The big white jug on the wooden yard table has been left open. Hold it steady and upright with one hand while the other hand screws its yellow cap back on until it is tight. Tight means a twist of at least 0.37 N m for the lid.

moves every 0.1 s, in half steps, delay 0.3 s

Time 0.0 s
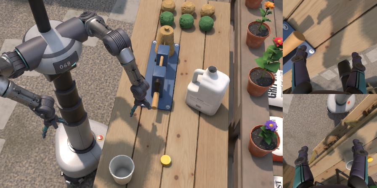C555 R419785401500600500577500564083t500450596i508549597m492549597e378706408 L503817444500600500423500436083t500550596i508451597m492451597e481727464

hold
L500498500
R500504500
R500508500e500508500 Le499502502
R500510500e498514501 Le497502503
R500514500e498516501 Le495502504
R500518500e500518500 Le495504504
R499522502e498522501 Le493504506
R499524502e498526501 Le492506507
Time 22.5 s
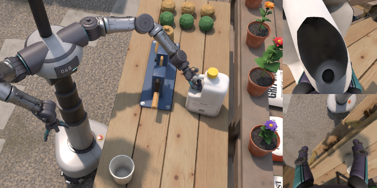C555 R419792401500600500577500564083t500450596i508549597m492549597e378713408 L573808469559552439428501431000t500498593i508504595m492503594e508757521

Li500496502
Lm500496502
hold
Lt500503501
hold
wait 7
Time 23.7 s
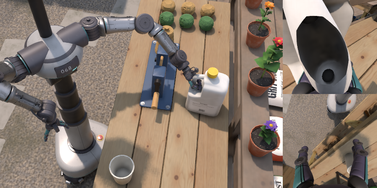C555 R419792401500600500577500564083t500450596i508549597m492549597e378713408 L573808469559552439428501431000t500498592i508504594m492503594e508757521

hold
hold
hold
Lm500495503
Li500495503
hold
hold
Lt500504501i500494503
hold
hold
hold
Lt500503501i500494503
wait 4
L506502486501494504500t500503501
L509502474501484504500
L511500466501478504500
L511500461501474504500
L512500457501470502500
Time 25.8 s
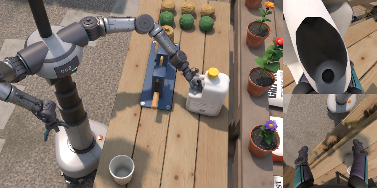C555 R419792402500600500577500564083t500450596i508549597m492549597e378713408 L574808467562553442432501427000t500499591i508505594m492503594e508758520

L510502457500466500500t500503501
L508502462500464500500
L505498467501464502500
L500496471501464502500
L496496472500464500500t500501500i500497503
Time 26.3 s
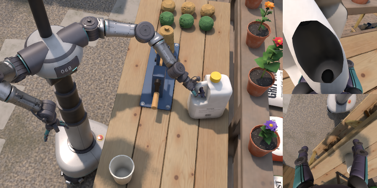C555 R419793401500600500577500564083t500450596i508549597m492549597e378713408 L576807456577552463456500410000t500499591i508506594m492502595e508761508

L487498470500464500500
R499500498 L478498469502464499500
L473498466502462499500t500501501
L470496463500462500500
L465496460500466500500
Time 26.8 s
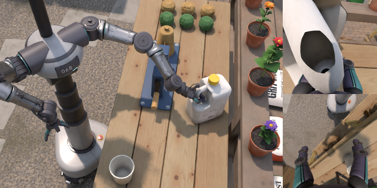C555 R420792402500600500577500564083t500450596i508549597m492549597e378713408 L575807450585552490488500401000t500499591i508506595m492502595e506763494

L461498459502472499500m500496502
L456498457502480499500t500502500
L451498454502488499500t500498499i500502500m500504499
L447496455500498500500t500489493i500510494m500514492
L444498458500506500500t500482486i500517487m500521485
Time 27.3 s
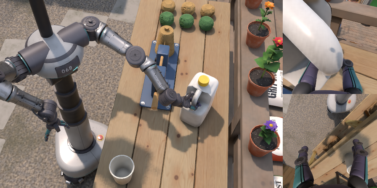C555 R420792402500600500577500564083t500450596i508549597m492549597e378713408 L567807443584552514516500401000t500498591i508505595m492497597e497767477

L440496459500514500500t500482486
L434496459500520500500t500484488i500514490m500519488
L428496461500522500500i500510493m500516490e513486515
L425496464500524500500t500487490i500509495
L421494467500524500500t500489493m500518489
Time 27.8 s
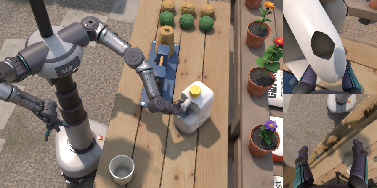C555 R420792402500600500577500564083t500450596i508549597m492549597e378713408 L554807433585553506507500400000t500492589i508510591m492502594e498763478

R496500499 L420494469500524500500t500491493i500510494m500518488
L419494472500524500500t500490492i500510492m500519487
L417492474498522501500i500511491
L416492477498520501500t500490492i500511491m500522485
L417492479499518502500
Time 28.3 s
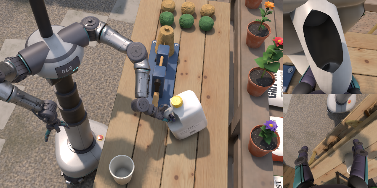C555 R420793401500600500577500564083t500450596i508549597m492549597e378713408 L536808425584552487485501401000t500489589i508511592m492499595e500761480

L417490481499518502500
L416490483499516502500i500509493
L418492485499514502500
L423494487499512502500m500521486
L428494490499510504500m500522485
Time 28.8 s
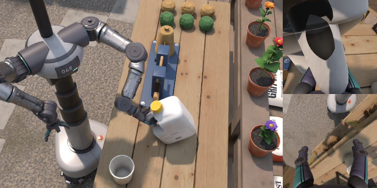C555 R420792401500600500577500564083t500450596i508549597m492549597e378713408 L516807420581552473468501405000t500489589i508512591m492500595e499759478

L435494492499506504500t500491493e487506483
L444494494499506504500m500523484e490506488
L450494494i500510492
L459494495500504506500t500491492
L466494498
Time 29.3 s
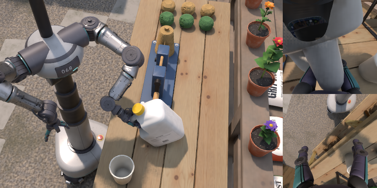C555 R420793401500600500577500564083t500450596i508549597m492549597e378713408 L501807418580550467460502408000t500488590i508512591m492500595e495760473

L483496499
L498498501
L509500502t500492493i500508494m500522485
L513502500m500520486
Lt500491492
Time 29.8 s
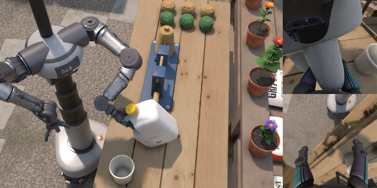C555 R419792401500600500577500564083t500450596i508549597m492549597e378713408 L497807418579551465459501409000t500488589i508513590m492501595e494761472

L502504499i500508493m500519487
hold
Lt500491493
L500502500
L506498500i500508494
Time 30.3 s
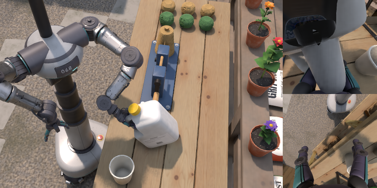C555 R419793401500600500577500564083t500450596i508549597m492549597e378713408 L499807418578552465459501409000t500489589i508513590m492502594e495760473

L516492499t500490492
L523490499m500518488
L523490499t500490491
L521492500i500509492
L521492500
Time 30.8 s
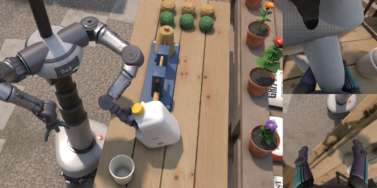C555 R420793401500600500577500564083t500450596i508549597m492549597e378713408 L503806418578553465459501409000t500488590i508513591m492502594e497759475

L523492501t500491492i500510492
L523492501m500516489
L521492500
L518494499t500491493i500510492m500515490
L518496499i500510491m500514491
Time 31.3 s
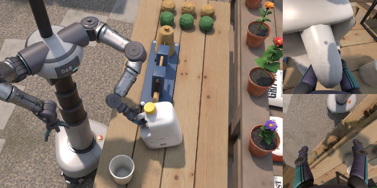C555 R420793401500600500577500564083t500450596i508549597m492549597e378713408 L511804418578553465459500409000t500488589i508513590m492503594e499757478

L516496499i500511490m500513492
L513496500t500491492m500511494
L509498502m500513491
L502498499
L498498499499500498500
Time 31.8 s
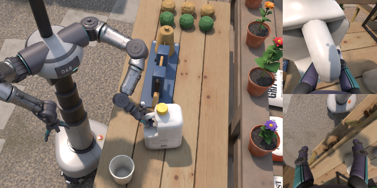C555 R420793401500600500577500564083t500450596i508549597m492549597e378713408 L518803418577553465459500409000t500488590i508513590m492506593e501756481

Lm500511492
hold
Rt500502500i500499500m500499500 Lt500493494i500508493m500508495
Rt500505500i500495500m500495500 L499500498500500500500t500497498i500503498m500503499
Rt500508500i500492500m500492500 L501500498501500502500t500501500i500500501m500501500
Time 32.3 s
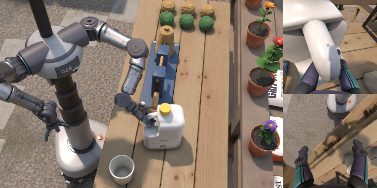C555 R420793401500600500577500564083t500450596i508549597m492549597e378713408 L519803418577553465459500409000t500488589i508513590m492507592e501756481

Rt500510500i500490500m500490500 L504500499i500500499m500500499
Rt500510500i500489500m500489500 Lt500501500i500500499m500500499
Rt500508500i500490500m500490500 L504500499t500501500m500500499
Rt500507500i500496500m500496500 Lt500507502i500494502m500495501
Ri500496500m500496500 L504498501t500513505i500485505m500489503
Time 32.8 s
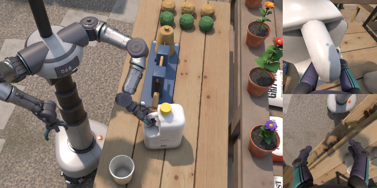C555 R419793401500600500577500564066t500461596i508538597m492538597e378713408 L519803418577554465458499409000t500490589i508511591m492505593e501756482

Rt500500501i500496500m500496500 Lt500517506i500476505m500484503
Rt500495500i500500499m500500499 Lt500521508i500478505m500482504
Rt500498500i500499500m500499500 Lt500522506i500480504m500481503
Rt500502499 Lt500521505i500480503m500479503
Rt500512499i500491500m500491500 Lt500518502i500477502m500482501
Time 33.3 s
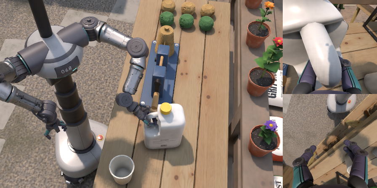C555 R419793401500600500577500564055t500465597i508531597m492531597e378713408 L520803418577554465459500409000t500498591i508499593m492499593e501756482

Rt500502499i500499500m500499500 Lt500514500i500472502m500485501
Rt500501500i500501500m500501500 Lt500514500i500466501m500486501
Rt500497500 Lt500513499i500461499m500485500
L507500504500500500500t500513500i500458496m500481499
Li500457493m500483498
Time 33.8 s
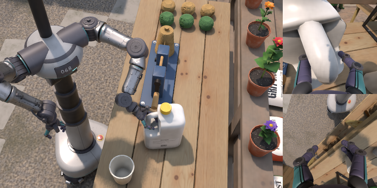C555 R419793401500600500577500564048t500469596i508529597m492529597e378713408 L519803418577554465458500409034t500526596i508486594m492474597e501756481

Li500458490m500494500
Li500462488m500502500
L507498504m500506501
L489488512i500477489
R504500501500502500500 L466474518i500486493m500503500
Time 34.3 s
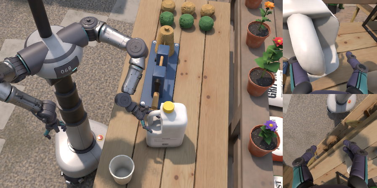C555 R419793401500600500577500564052t500468596i508531597m492531597e378713408 L518803418577554465458500409070t500538597i508457595m492457596e501756481

R516502506503510491500 L439460526501500502500i500509504
R532506509507518481500 L428448532499494502500i500519507
R552510514513528473500 L443448527487474512500i500521507
R568512517518534468500 L465452517476454524500e495496491
R572514518521538467500 L490462507469440530500i500508502e492498486
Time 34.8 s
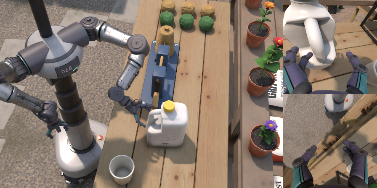C555 R423793402507600502581493558052t500468596i508531597m492531597e379714408 L507795424577554466460499408073t500539596i508447592m492462597e502751483

R572514518525540465500 L504472501466434533500e486478481
R570514519530540466500 L512476497465432531500e485460486
R570512517532540468500 L513476496465430529500e485466486
R568514517535538469500 L514476498464430527500e488476489
R564514519537538470500 L512476499466430527500e488480489
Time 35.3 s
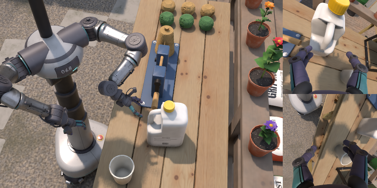C555 R443797408540590515588457521052t500468596i508531597m492531597e385721403 L504785426572568490518468407065t500539597i508462596m492462597e499746479

R561512517538538472500 L512478497468428524500e487480491
R561512515540536474500 L512478497467426522500
R559512516543534475500 L512478497469426522500e491492490
R559512516543534475500 L512478497472424519500e486486489
R557512516543534477500 L514480498474424516500e488492489
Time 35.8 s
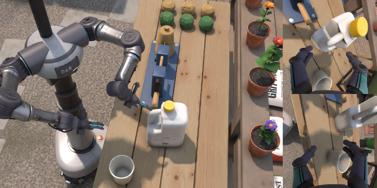C555 R462800412570568523572437471052t500468596i508531597m492531597e390736396 L507779426553584509578456455065t500539597i508462597m492462597e496741476

R555512517544534479500 L512480499474424516500
R555512517544534479500 L512480499475422516500
R555512515546534478500 L512482497477422515500
R555512515546532480500 L512484497479422513500
R553510516546532480500 L510484497479420513500
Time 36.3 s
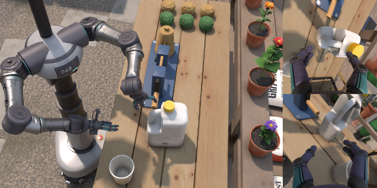C555 R478803417589541520541446426052t500468596i508531597m492531597e394757394 L510774425527595516590469531065t500539597i508462597m492462597e493739473

R551510516544532481500 L510484497479422513500
R549510517543530483500 L510484497480428510500
R542508515537526485500 L508486498484438509500
R535508513531522486500 L506488498486448508500
R526506509524516489500 L504490499489460505500
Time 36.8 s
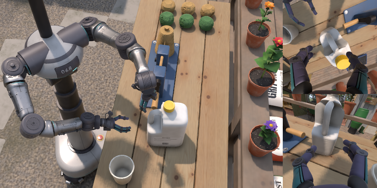C555 R493806420598519504507480402052t500468596i508531597m492531597e401780402 L513770424506599508546490588065t500539597i508462597m492462597e490739471

R518502505515512494500 L504494501493472504500
R509502503508506498500 L502496499497486503500
hold
hold
hold
